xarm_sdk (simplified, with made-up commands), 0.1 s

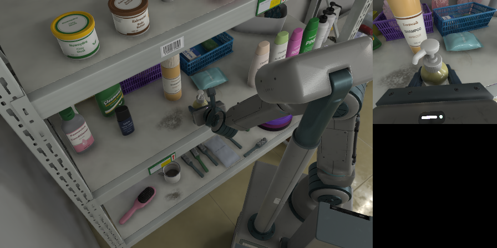R 230 467 36, 62 58 -53, 68 -73 0, 53. Camera -460 243 898, 56 22 -80, 33 -94 -3
arm.set_servo_cartesian([230.4, 467.4, 36.1, 179.7, -58.0, 43.3])
arm.set_gripper_position(408)

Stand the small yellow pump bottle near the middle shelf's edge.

arm.set_servo_cartesian([230.2, 467.4, 35.3, 179.7, -58.0, 43.2])
arm.set_gripper_position(384)
